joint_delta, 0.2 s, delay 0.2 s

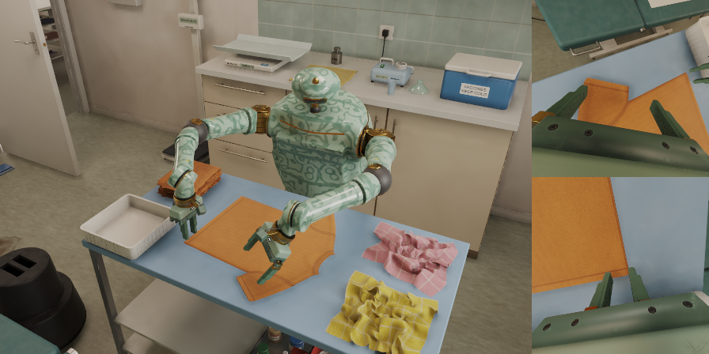R joints 118 25 -106 61 -107 102 -83, 673 -206 43, 0 1 -100, 100 -7 0, 29. L joints 117 20 -105 55 -75 65 -27, 739 84 84, 27 -51 -82, -62 -74 25, 110. Torso joints 167. Base. Camera 1601 619 1001, -74 -42 -52, -49 87 -2

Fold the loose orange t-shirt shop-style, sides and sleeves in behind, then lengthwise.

R500500500499500500500500 L544480434491419488538500 B500500500
